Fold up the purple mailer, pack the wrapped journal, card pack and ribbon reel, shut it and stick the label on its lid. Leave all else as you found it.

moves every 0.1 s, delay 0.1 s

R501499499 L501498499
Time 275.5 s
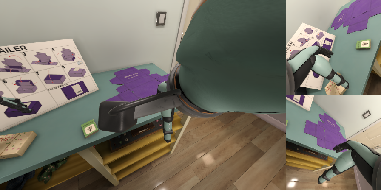C540 R511546285500600500500500600081t513490603i518589604m503590605e586500267 L415554284500600500500500400080t513510603i518411604m503410605e365543215 E500520

L501497498
R501500499e500499501 L501494498e500494499
Re500496501 L501489498e500489498
R501499499e500493501 L501486497501500500500e500484496
Re500492501 L501485497e501480495
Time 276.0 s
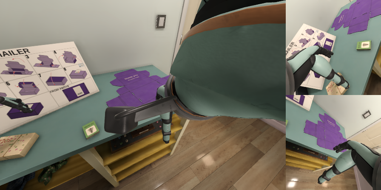C538 R511551287500600500500500600081t513490603i518589604m503590605e586502270 L415555286500600501500501400080t513510603i518411604m503410605e365543217 E500520

Re500491501 L501483498e501476495
Re499490501 L501481499e501473495
Re499488500 L501480499e501471494
Re499488500 L501480499e501470494
Re498488500 L501480499e502470494
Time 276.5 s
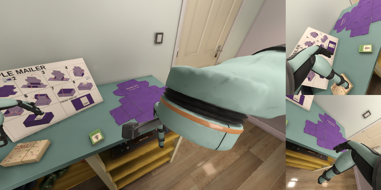C535 R511565296500600500500500600081t513490603i518589604m503590605e585510278 L415559295500600501500501400080t513510603i518411604m503410605e366543222 E500520

Re498489500 L501479499e502470494
Re498490500 L501481499e502472495
R501499499e498490500 L501482500e502473496
R501498499e499492500 L501484500e502476497
Re499493500 L501487499e502480498
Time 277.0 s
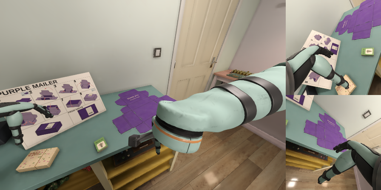C531 R511579304500600500500500600081t513490603i518589604m503590605e584517286 L415563303500600501500501400080t513510603i518411604m503410605e367542227 E500520

L501490499e501487499
R501497499 L501492500500500500500e501490500
hold
hold
L501498499
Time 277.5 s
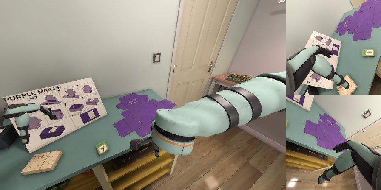C530 R511583306500600500500500600081t513490603i518589604m503590605e584519288 L415565306500600500500500400080t513510603i518411604m503410605e367541228 E500520

R501498498500500501500
R500500496498501502500
R498502494495503504500e500502501
R496504491492505506500e500504502
R494505488488507509500e502506502
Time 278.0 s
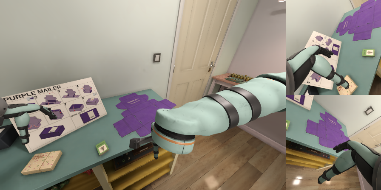C530 R510584304494600492504508600081t513490603i518589604m503590605e584520289 L415565306501600500500500400080t513510603i518411604m503410605e367542228 E500520

R491506484484510511500e504507503
R488506481481512513500e503510504
R486505478478515515500e503512504
R483501476474518517500e506514504
R480496475470521518500e507515504
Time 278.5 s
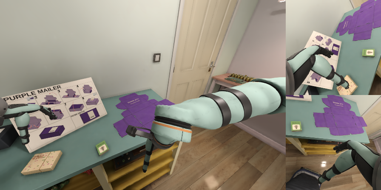C530 R501587292463584461521548585081t513490603i518589604m503590605e586526290 L415565306501600500500500400080t513510603i518411604m503410605e367542228 E500520

R477491475466525519500e507518504 Le501497500
R474484478462528519500e507521505
R473476482457531519500e508522504
R473468489453534518500e508522503
R474462498448536516500e510522502
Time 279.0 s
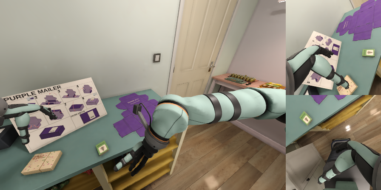C530 R484575282415526454524596510081t513490603i518589604m503590605e589536292 L415565305501600500500500400080t513510603i518411604m503410605e367541228 E500520

R477458509444537515500e510523501
R482456521439538513500e509527501
R488457534434537512500e511528500
R495461547430536512500e510528499
R504469556428533511500e509530498
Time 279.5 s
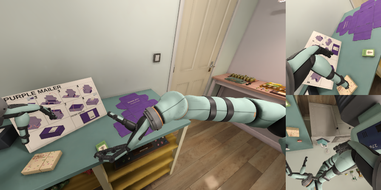C530 R475552299404487524473541413081t513490603i518589604m503590605e594548293 L415565306501600500500500400080t513510603i518411604m503410605e367541228 E500520

R512480561425530512500e511529496
R517492560424527513500
R516505553426522512500
R511515542432518511500
R510522539442519507500
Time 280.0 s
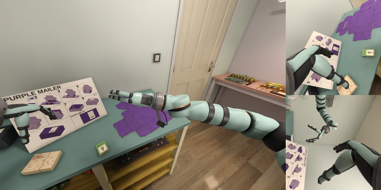C530 R482552331423536553442426467081t513490603i518589604m503590605e597562291 L415565306500600500500500400080t513510603i518411604m503410605e367541228 E500520

R523526547456524500500e500518498
R544528554469528491500e506518494
R561531550477527483500e511514491
R568531538481522480500e513511490
R568531523481515479500e512509490
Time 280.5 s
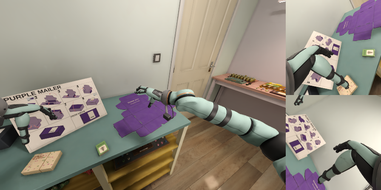C530 R508571356459578547432439542081t513490603i518589604m503590605e601569288 L415565306501600500500500400080t513510603i518411604m503410605e367541228 E500520

R563528509481509480500e511506491
R557523498482504482500e510505491
R551519490483499484500e509504492
R545515485485495487500e508503493
R540511484487493489500e507503494
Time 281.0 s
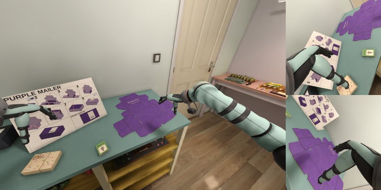C530 R538585354488598519422479558081t513490603i518589604m503590605e607572282 L415565306501600500500500400080t513510603i518411604m503410605e367541228 E500520

R535507484489493491500e506502494
R529504484491492493500e504502495
R525502486493492495500e503501497
R519501488495493496500e503501498
R514499491497495497500e501500499
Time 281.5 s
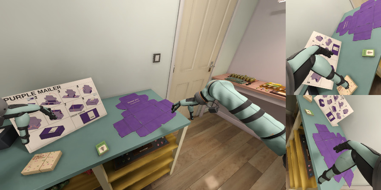C530 R554588346498600502413497549081t513490603i518589604m503590605e611573279 L415565305500600500500500400080t513510603i518411604m503410605e367541228 E500520

R509499494498497498500
R504499496499498499500
R502499498
hold
hold
hold
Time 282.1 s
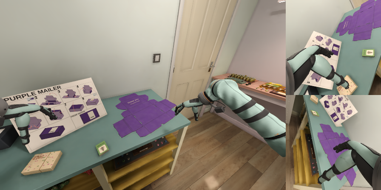C530 R556588345500600500411500546081t513490603i518589604m503590605e611573278 L415565306500600500500500400080t513510603i518411604m503410605e367541228 E500520

hold
R500498498
R500497498
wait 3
Le500501502
L499500500
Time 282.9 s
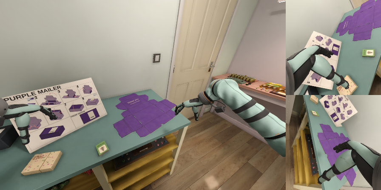C530 R556588345500600500411500546081t513490603i518589604m503590605e611573278 L415565306500600500500500400080t513510603i518411604m503410605e367542228 E500520

L496504502500500499500e498509503
L494508504500501497500e496518504
L496513507501503496500e495528507
L501518510501505495500e497532513
Re499500501 L510522514500507495500e500535522
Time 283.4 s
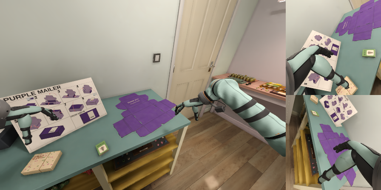C530 R556588344500600500411500546081t513490603i518589604m503590605e611573278 L413570309505600501497501400080t513510603i518411604m503410605e365554232 E500520

L522524518500511496500e504536531
L535524519500515497500e510534540
L547521519500518498500e515531546
L556517516501520501500
L559512512502521503500
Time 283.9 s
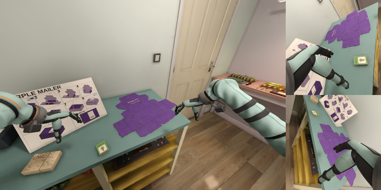C530 R556588344500600500411500546081t513490603i518589604m503590605e611572278 L431584319510599497471500404080t513510603i518411604m503410605e371570254 E500520

L557508507503520504500e526509545
L549505503503518505500e524502538
L537502500503514504500e521500529
L524501499502509503500e513500518
L511500498501504501500
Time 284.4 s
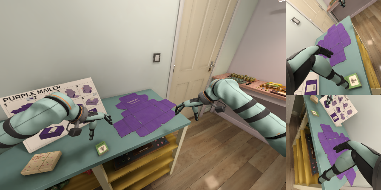C530 R556588344500600500411500546081t513490603i518589604m503590605e611572278 L457588322500600499441500419080t513510603i518411604m503410605e382571272 E500520

hold
hold
hold
hold
hold
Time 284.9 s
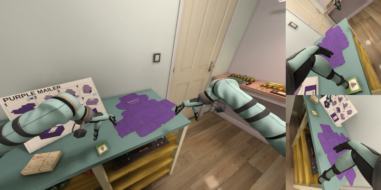C530 R556588344500600500411500546081t513490603i518589604m503590605e611572278 L458588322500600500440500420080t513510603i518411604m503410605e383571273 E500520

L500498499
L500497498
hold
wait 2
B502498502
B506493506
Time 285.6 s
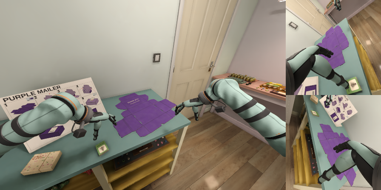C530 R556588344500600500411500546081t513490603i518589604m503590605e611572278 L459588322500600500440500420080t513510603i518411604m503410605e383571273 E500520

B513487512
B521480519
B528473524
L503499502 B533468529
B538463534
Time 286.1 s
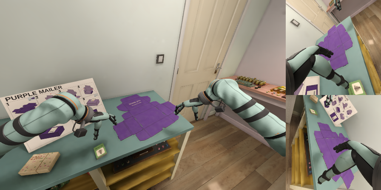C530 R556588345500600500411500546081t513490603i518589604m503590605e613573282 L459588323500600500440500420080t513510603i518411604m503410605e385571274 E500520

B542459538
B545457541
B547456542
R500499499 B548455543
B548455542
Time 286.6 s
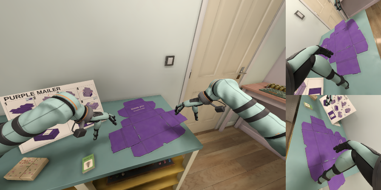C530 R556588345500600500411500546081t513490603i518589604m503590605e612573283 L458588322500600500440500420080t513510603i518411604m503410605e384571274 E500520

B546456541
B543459538
B539462535
B534467531
B528472526
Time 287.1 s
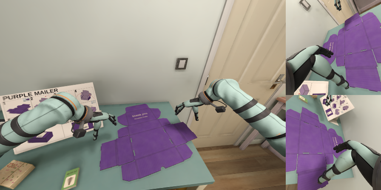C530 R556588344500600500411500546081t513490603i518589604m503590605e611572280 L458588322500600500440500420080t513510603i518411604m503410605e383571272 E500520

B523478520
B516485514
B508492508
hold
hold
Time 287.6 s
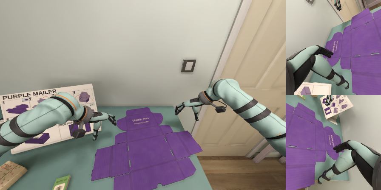C530 R556588343500600500411500546081t513490603i518589604m503590605e611572276 L458588321500600500440500420080t513510603i518411604m503410605e381570271 E500520

hold
hold
hold
hold
hold
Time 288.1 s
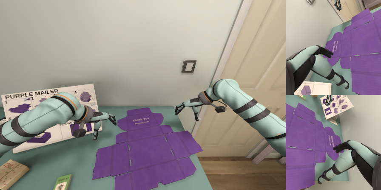C530 R556588344500600500411500546081t513490603i518589604m503590605e611572278 L458588322500600500440500420080t513510603i518411604m503410605e383571273 E500520

hold
hold
hold
E499507
E497530
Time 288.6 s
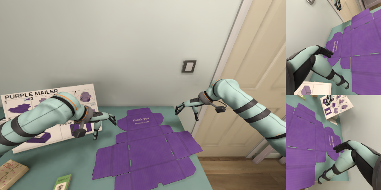C530 R556588344500600500411500546081t513490603i518589604m503590605e611572278 L458588322500600500440500420080t513510603i518411604m503410605e383571273 E500520

E494560
E491586
E490594
E491580
E495551
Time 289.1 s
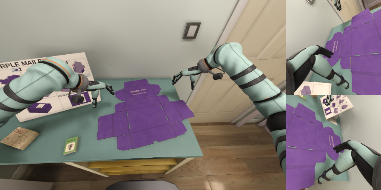C551 R552580349500600500409500542081t513490603i518589604m503590605e609565285 L455580323500600500443500418080t513510603i518411604m503410605e381563271 E498541

hold
hold
hold
hold
hold
hold
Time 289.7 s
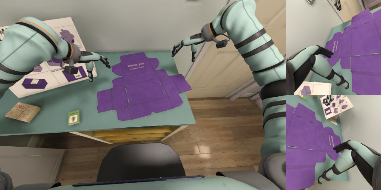C559 R550578351500600500409500541081t513490603i518589604m503590605e609562288 L454578325500600500444500417080t513510603i518411604m503410605e380561272 E497549

R505517503499506496500 L492517498497494503500
R510537507497512492500 L485537498493487505500
R511542508496514491500 L483543498492485506500
R511543508497513491500 L483543499493487506500
R508544506498510493500 L487543499495490505500e502522494
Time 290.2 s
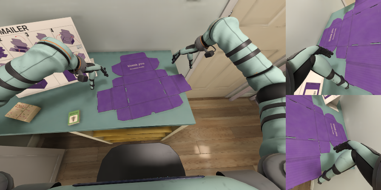C559 R555596355512599494419514558081t513490603i518589604m503590605e608568287 L446596324493599488462486408080t513510603i518411604m503410605e379565268 E497549

R505542502499506496500 L493542498497494503500
R502530499500503498500 L497531497
R501518498 L499518498500499501500
R500510498 L501511498
R500507499 L501508499
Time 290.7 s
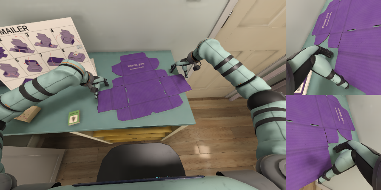C559 R557612356516598492424517562081t513490603i518589604m503590605e607575285 L444612323491598484468482407080t513510603i518411604m503410605e380574266 E497549

L500503499
R500501499
hold
hold
R502499494 L501500494
R503498488 L502499490
